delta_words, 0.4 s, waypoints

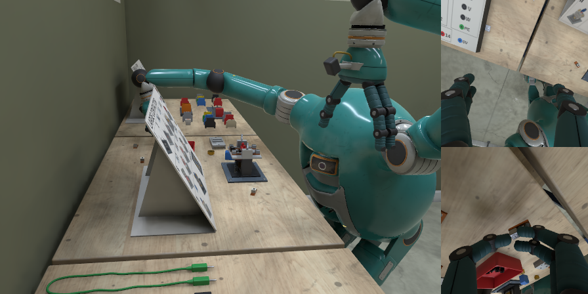R -222 410 1357, 34 94 -6, 61 -17 77, 5, tips 0 -13 129, 12 12 131, -12 6 129. L 246 169 618, 0 100 0, -43 0 90, 126, tips 0 75 145, 12 -74 147, -12 -74 147. Base. Camera 443, 1 32 95, 100 -3 0

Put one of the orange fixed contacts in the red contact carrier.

R right 67 up 57 near 55 tipnear 2 ccw 23 tipleft 6 close 5t500503499i500496498m500500500 L right 0 B500500500
